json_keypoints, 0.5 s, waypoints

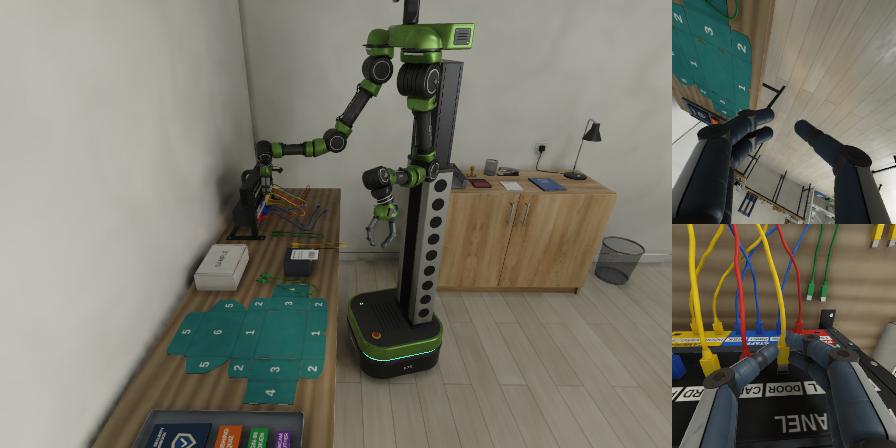R 637 -271 981, 7 5 -100, 15 99 6, 7, tips 0 -14 145, 12 10 146, -12 11 147. L 282 428 1021, 33 34 -88, -94 6 -33, 22, tips 0 20 146, 12 -19 147, -12 -19 147. Base. Camera 702 1517 1706, -21 -86 -46, -97 24 -1
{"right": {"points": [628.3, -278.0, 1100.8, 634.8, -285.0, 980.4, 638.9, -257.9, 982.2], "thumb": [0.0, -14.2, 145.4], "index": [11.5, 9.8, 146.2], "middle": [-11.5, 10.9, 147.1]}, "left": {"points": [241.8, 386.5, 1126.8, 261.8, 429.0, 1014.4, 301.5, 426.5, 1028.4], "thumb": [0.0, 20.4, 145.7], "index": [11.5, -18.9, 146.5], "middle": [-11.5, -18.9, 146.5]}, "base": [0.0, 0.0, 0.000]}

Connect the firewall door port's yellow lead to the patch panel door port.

{"right": {"points": [639.2, -280.7, 1101.0, 646.3, -284.1, 980.8, 649.3, -264.4, 982.1], "thumb": [0.0, -5.3, 142.3], "index": [11.5, 3.9, 144.0], "middle": [-11.5, 2.8, 143.9]}, "left": {"points": [241.9, 386.7, 1126.7, 262.1, 429.2, 1014.3, 301.5, 426.6, 1028.2], "thumb": [0.0, 20.0, 145.8], "index": [11.5, -18.7, 146.8], "middle": [-11.5, -18.7, 146.8]}}
